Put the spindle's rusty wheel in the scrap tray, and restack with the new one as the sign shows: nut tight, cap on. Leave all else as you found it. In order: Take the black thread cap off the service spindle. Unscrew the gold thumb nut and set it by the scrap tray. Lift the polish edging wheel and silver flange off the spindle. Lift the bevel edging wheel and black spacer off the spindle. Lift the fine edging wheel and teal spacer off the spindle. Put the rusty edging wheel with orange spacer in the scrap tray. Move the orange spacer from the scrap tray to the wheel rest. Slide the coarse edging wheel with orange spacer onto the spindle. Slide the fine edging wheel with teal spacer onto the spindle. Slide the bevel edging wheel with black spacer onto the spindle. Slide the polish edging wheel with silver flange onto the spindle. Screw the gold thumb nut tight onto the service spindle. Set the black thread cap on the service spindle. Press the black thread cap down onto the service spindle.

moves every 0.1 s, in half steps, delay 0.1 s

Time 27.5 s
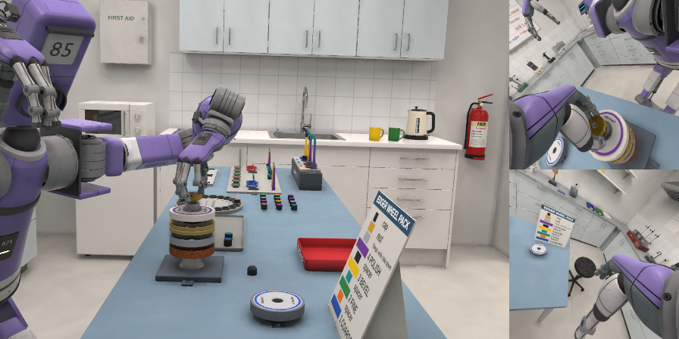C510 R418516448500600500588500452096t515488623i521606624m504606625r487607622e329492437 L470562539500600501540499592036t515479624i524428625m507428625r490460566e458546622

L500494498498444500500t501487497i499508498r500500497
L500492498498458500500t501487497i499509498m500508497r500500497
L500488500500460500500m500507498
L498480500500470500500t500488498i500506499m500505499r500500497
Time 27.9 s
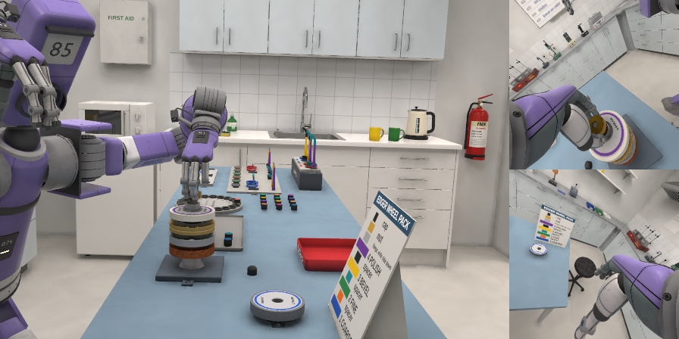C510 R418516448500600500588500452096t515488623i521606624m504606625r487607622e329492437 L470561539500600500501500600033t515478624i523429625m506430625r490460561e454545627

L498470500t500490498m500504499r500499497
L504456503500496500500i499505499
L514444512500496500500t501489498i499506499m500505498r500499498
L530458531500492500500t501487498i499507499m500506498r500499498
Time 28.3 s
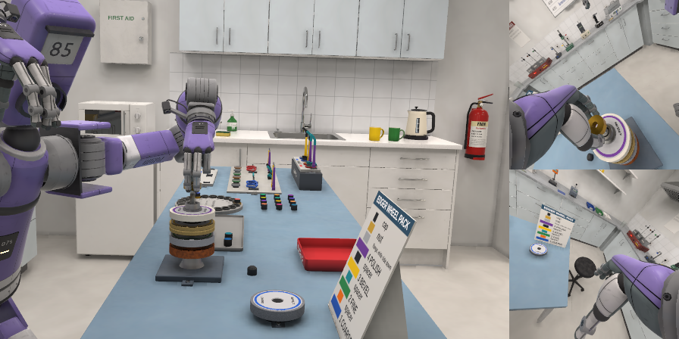C510 R418516448500600500588500452096t515488623i521606624m504606625r487607622e329492437 L471554540500600500490500599033t515478624i524429625m506430625r490459558e456544625

L551494554500486500500t501486497m500507498
L567526570500480500500r500499499
L572546576500476500500i499508498r500499499
L569556572500476500500
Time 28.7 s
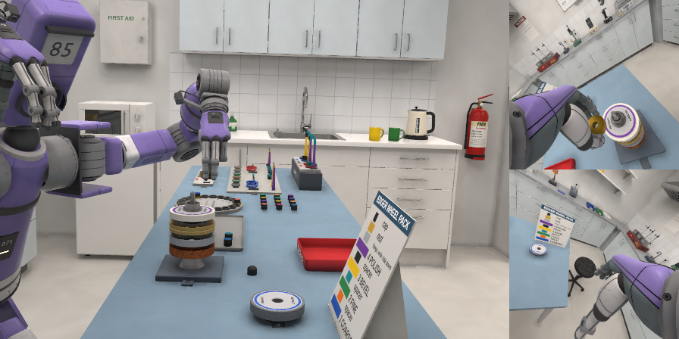C510 R418516448500600500588500452096t515488623i521606624m504606625r487607622e329492437 L484555553499600500476500597033t515478624i524429626m507430625r490457556e448545631

L567562568502476500500
L562564565502474500500e463506527
L562566565500474498500e466506522
L560568561500474498500e472506518
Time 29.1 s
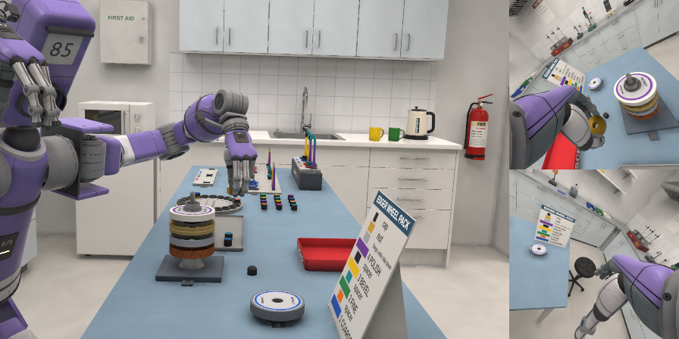C510 R418516448500600500588500452096t515488623i521606624m504606625r487607622e329493437 L496567566499600500461500592033t515478624i524430625m507430625r490457556e440546637

L558570559500474498500
L555576558502476500500
L555580556502476500500
L548580549500478500500
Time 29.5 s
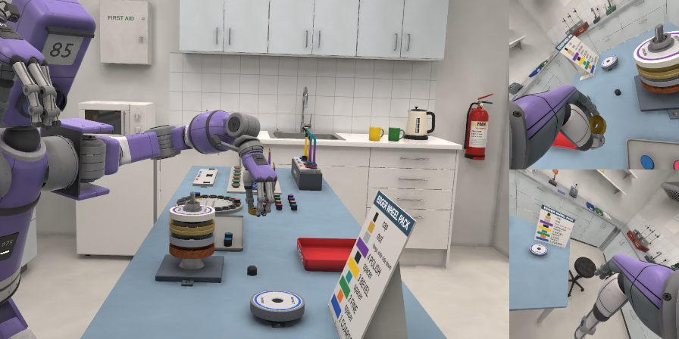C510 R418516448500600500588500452096t515488623i521606624m504606625r487607622e329492437 L510585580499600500443499582033t515478624i524430625m507430625r490457556e436547639

L539576540500482498500
L525564527500488498500
L514554514500492498500
L505540505500494500500
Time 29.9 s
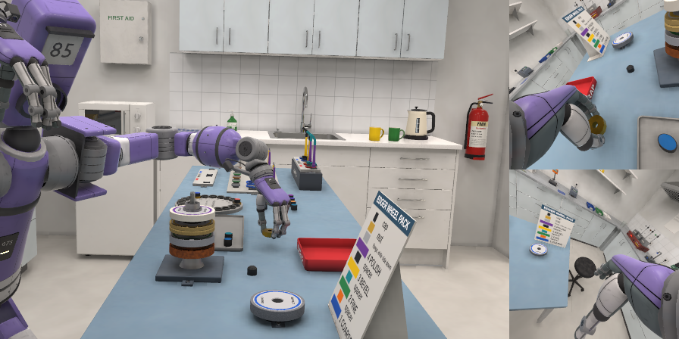C510 R418516448500600500588500452096t515488623i521606624m504606625r487607622e329492437 L516598586500600500435500576033t515478624i524430625m507430625r490457556e436547639

L502526500
L500514498
hold
hold
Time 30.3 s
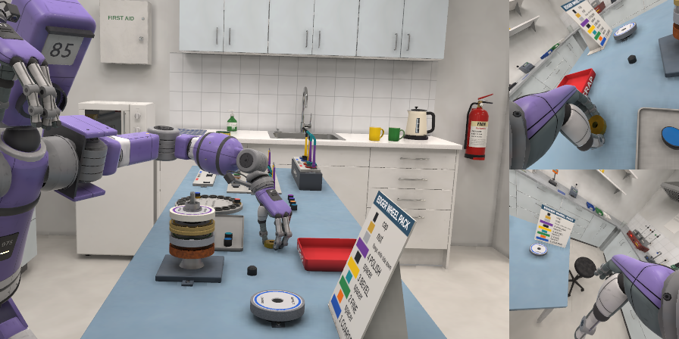C510 R418516448500600500588500452096t515488623i521606624m504606625r487607622e329492437 L516603586500600500434500575033t515478624i524430625m507430625r490457556e437547639

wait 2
L500502500t501489498i499505499m500505499
Lt500496500i500502500m500502500
Lt500501500i500499500m500499500
L500500500t500501500i500499500
L500486500t500502500i500498500m500498500
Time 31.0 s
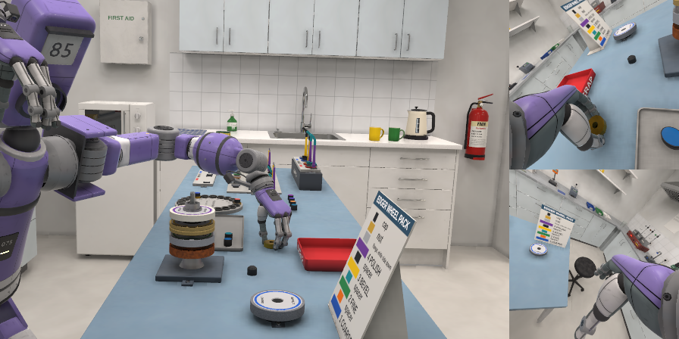C510 R418516448500600500588500452096t515488623i521606624m504606625r487607622e329492437 L516603586500600500434500575036t515480624i524428625m507429625r490457556e437547639

L498466498500502500500t500502500i500497500m500497500
L488444487500506500500t500505500i500494500m500493500r500501502
L477432475500510500500t500510500i500490500m500489500r500501505
L461426460500516500500t500514500i500486500m500485500r500503506
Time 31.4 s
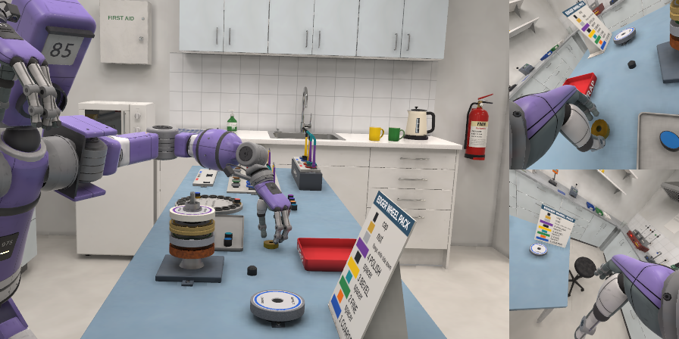C510 R418516448500600500588500452096t515488623i521606624m504606625r487607622e329492437 L515595584500600500436500577044t514483625i524424626m507424625r490458557e436546639

L450426450498518500500t501517500i500483500m500483500r500502506
L442428441498520500500t501518500i500483500m500482500r500501505
L438432435498522502500t501518499i500487500m500482500r500500504
L433436432498524502500t500511498i500491499
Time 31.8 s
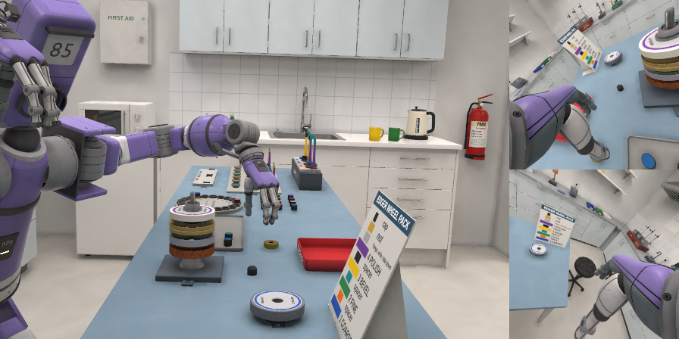C510 R418516448500600500588500452096t515488623i521606624m504606625r487607622e329492437 L504579573500600499447501585086t515504625i524403626m507403626r490460564e436545639

L433440432498524502500i500493498
L431444428498524502500i500496499
L430448426498524502500
L428456424496522502500
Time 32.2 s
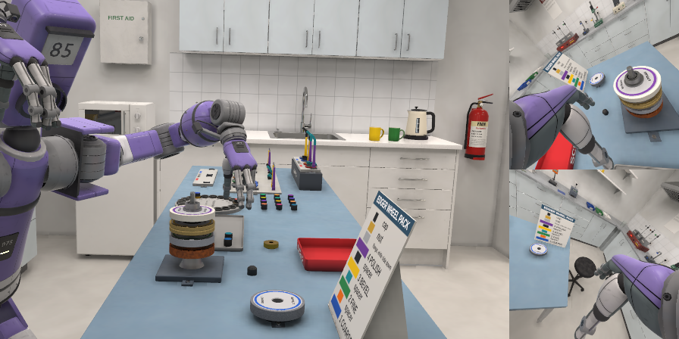C510 R418516448500600500588500452096t515488623i521606624m504606625r487607622e329492437 L489567559499600499463501593096t515512623i524394624m507394626r490460566e442546636

L429464426498520502500
L427484426498520502500
L433506432498518502500
L458536457498512502500
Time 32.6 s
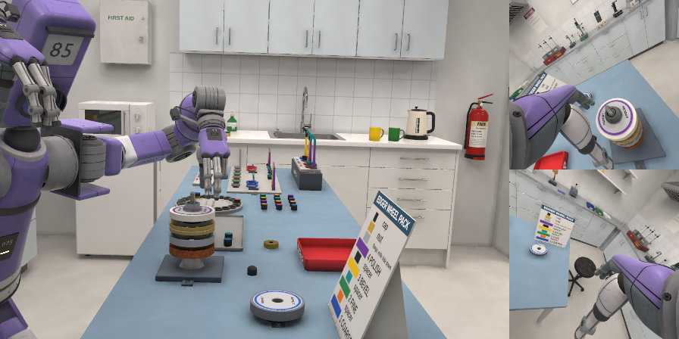C510 R418516448500600500588500452096t515488623i521606624m504606625r487607622e329492437 L474561543498600498477501597096t515512623i524394624m507394626r490460566e450546630

L484554484
L498548498
L500534500
L500518500
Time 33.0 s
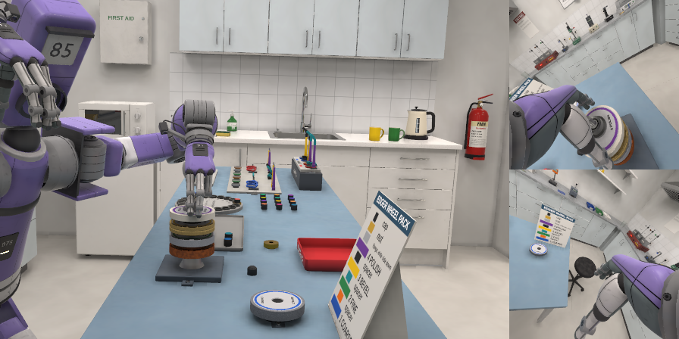C510 R418516448500600500588500452096t515488623i521606624m504606625r487607622e329492437 L470570539497600498480502598096t515512623i524394624m507394626r490460566e448547631

hold
hold
hold
Lt500490502i500503501m500505500
Lt500490501i500501500m500510499
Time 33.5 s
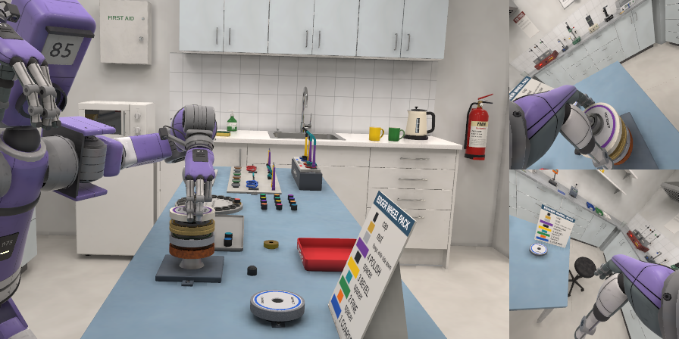C510 R418516448500600500588500452096t515488623i521606624m504606625r487607622e329492437 L470572539497600497480502598096t515508624i524395625m507396626r490460566e448547632

Lt500488503i499504502m500504501
Lt500475503i499512503m500508501r500500497
Lt501461501i499520504m499516501
Lt501458500i499521504m499518500r500500497
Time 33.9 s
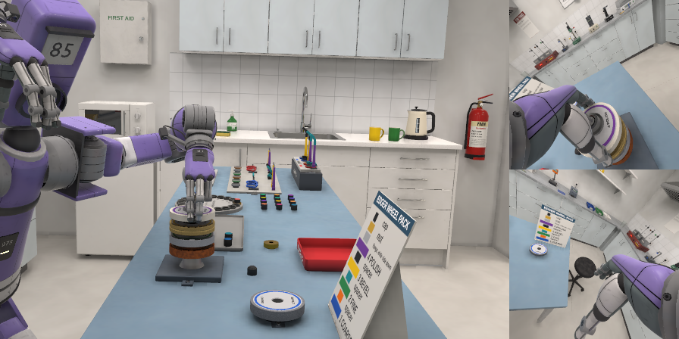C510 R418516448500600500588500452096t515488623i521606624m504606625r487607622e329492437 L470571539497600497480502598094t515506624i524396625m507398626r490460563e448547632

L502500500r500500497
L502494500
L502488500r500500497
L502478500i499519504r500499497
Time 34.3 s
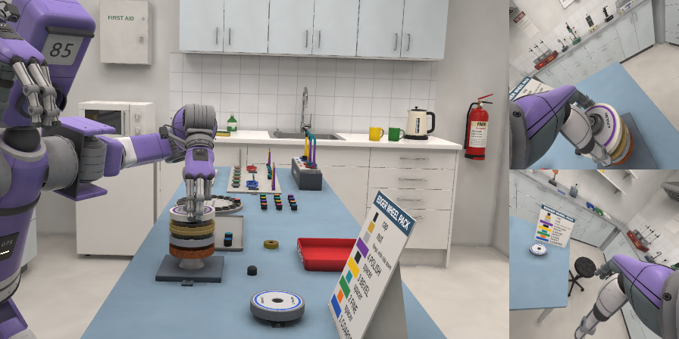C510 R418516448500600500588500452096t515488623i521606624m504606625r487607622e329492437 L470571539497600498480502598094t515507624i524397625m506398626r490460560e448547632

L500466500
L500456500
L502440500r500499498
L502424500
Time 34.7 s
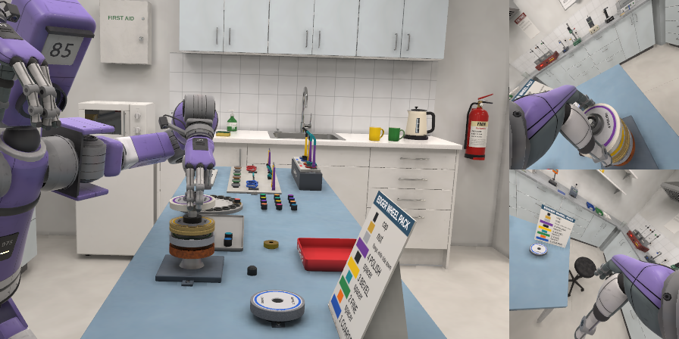C510 R418516448500600500588500452096t515488623i521606624m504606625r487607622e329492437 L470562539497600498480502598094t514506624i524397625m506398626r490459558e451546629

L513418504
L532432516t503459500m500517500r500499499
L556470527
L573516537
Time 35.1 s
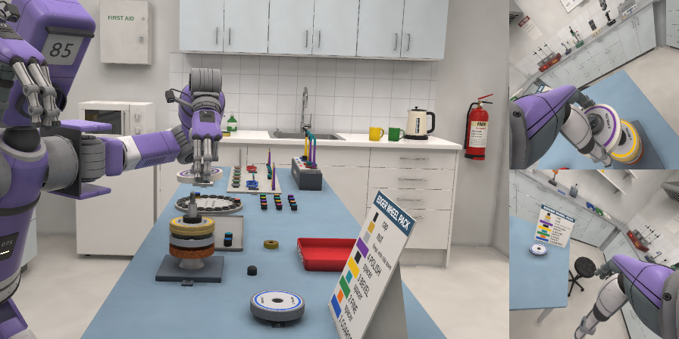C510 R418516448500600500588500452096t515488623i521606624m504606625r487607622e329492437 L477549542497600497480502598094t514506624i524397625m506398626r490457556e456545624

L580550541
L580564541
L575568539
L573570537
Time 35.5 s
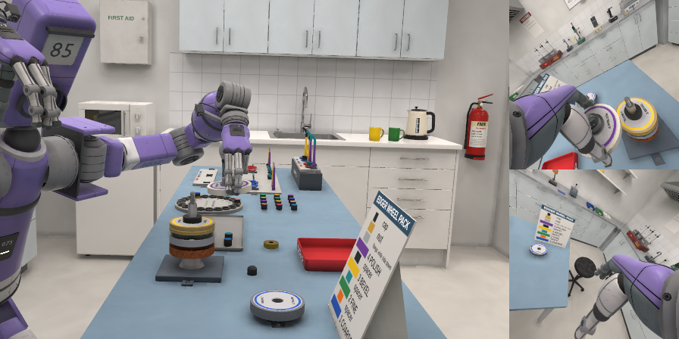C510 R418516448500600500588500452096t515488623i521606624m504606625r487607622e329492437 L493562551496600497480502598094t515506624i524397625m506398626r490457556e453548628

L571574536
L566578532
L560582531
L554586526
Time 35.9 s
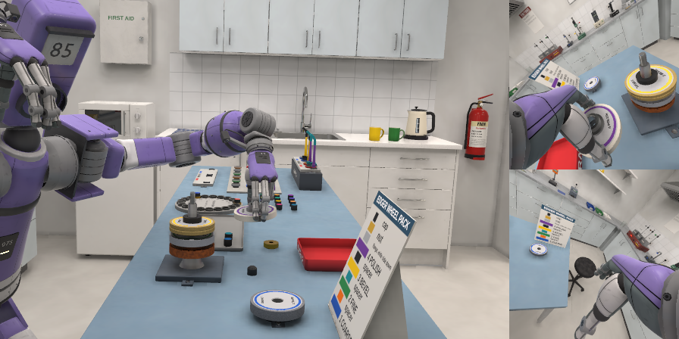C510 R418516448500600500588500452096t515488623i521606624m504606625r487607622e329492437 L508579558496600497480502598094t515506624i524397625m506398626r490457556e453551628

L543586521
L530584514e504508498
L515570508
L504554503
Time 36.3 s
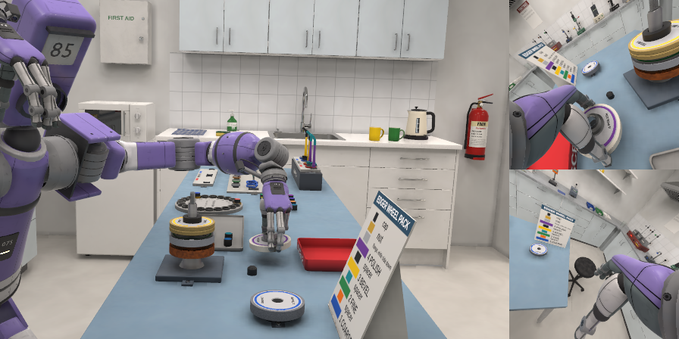C510 R418516448500600500588500452096t515488623i521606624m504606625r487607622e329492437 L515597561497600497480502598094t515506624i524397625m506398626r490457556e453553627

L500540500
L500524500
L498512500
hold
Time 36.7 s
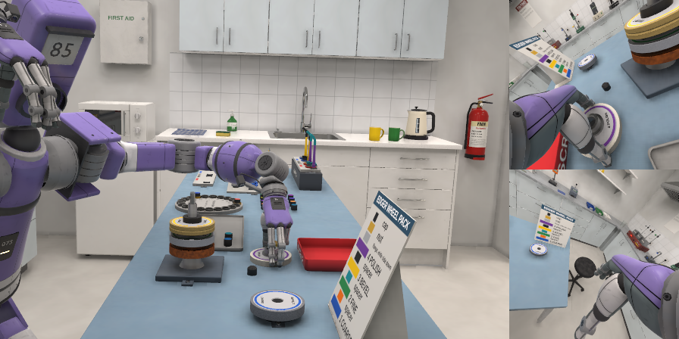C510 R418516448500600500588500452096t515488623i521606624m504606625r487607622e329492437 L515603561497600497480503598094t515506624i524397625m506398626r490457556e453554627

hold
hold
L500506498t501480503i499509503m500509501
Lt500499500i500499500m500500501
Lt500501500m500499500
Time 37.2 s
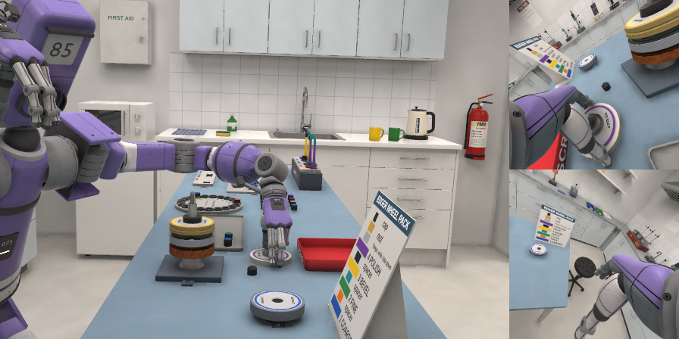C510 R418516448500600500588500452096t515488623i521606624m504606625r487607622e329492437 L515603561497600496480503598096t514508624i523396625m506397626r490457556e453554627

L498502500t500501500i500498499m500498500
L498488500t500501500
L498468500
L496444499
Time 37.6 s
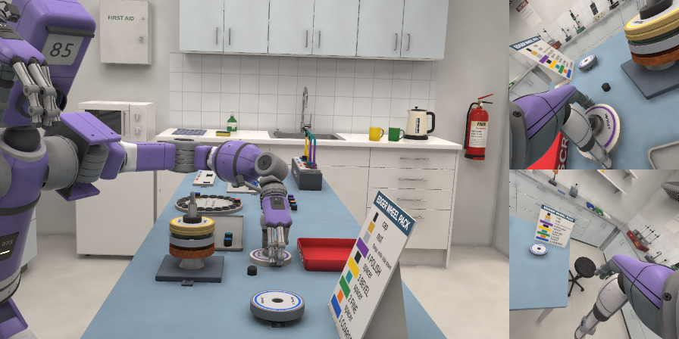C510 R418516448500600500588500452096t515488623i521606624m504606625r487607622e329492437 L514600561497600497480502598096t514510624i523398625m506396626r490457556e453554627

L487430494t500502500m500499500r500501502
L468420484m500499499r500501505
L448418474t501502499m500498499r500503506
L434424468r500502506
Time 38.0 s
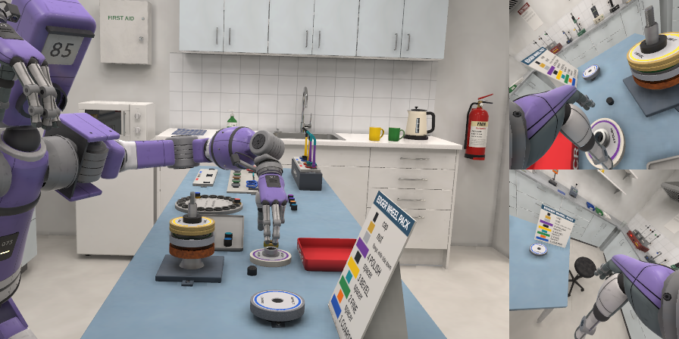C510 R418516448500600500588500452096t515488623i521606624m504606625r487607622e329492437 L508584558497600497480502598096t515511623i523398626m506395626r490459560e452551629

L425432463r500501505
L418440458t500501500
L412448454r500500502
L410458455
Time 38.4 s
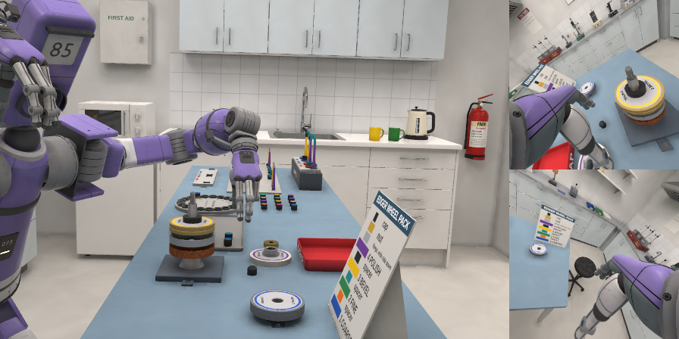C510 R418516448500600500588500452096t515488623i521606624m504606625r487607622e329492437 L489570548498600498480502598096t515513623i523398626m506394625r490460565e449548631

L406468455r500500501
L412490456
L422512459
L452536474
